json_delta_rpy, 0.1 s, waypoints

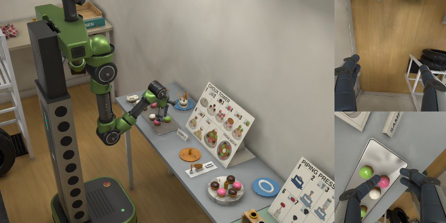R 437 -156 85, 0 -1 -100, -78 -62 0, 42, tips 0 -30 145, 12 29 146, -12 29 146. L 181 759 57, 0 0 -100, -100 0 0, 126, tips 0 75 145, 12 -74 147, -12 -74 147. Base. Camera -483 -1918 1444, 39 73 -55, 88 -48 -1

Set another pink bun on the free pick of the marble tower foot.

{"right": {"position": {"x": -5.8, "y": 49.2, "z": -6.4}, "rotation": {"roll": 0.4, "pitch": -0.2, "yaw": 5.5}, "thumb": {"thumb_x": 0.0, "thumb_y": 0.5, "thumb_z": 0.0}, "index": {"index_x": 0.0, "index_y": 0.6, "index_z": 0.1}, "middle": {"middle_x": 0.0, "middle_y": 1.0, "middle_z": 0.9}}, "left": {"position": {"x": 0.0, "y": -0.5, "z": 0.4}, "rotation": {"roll": 0.0, "pitch": -0.1, "yaw": 0.0}}, "base": {"forward": 0.1, "left": 0.0, "turn_left": 0.0}}
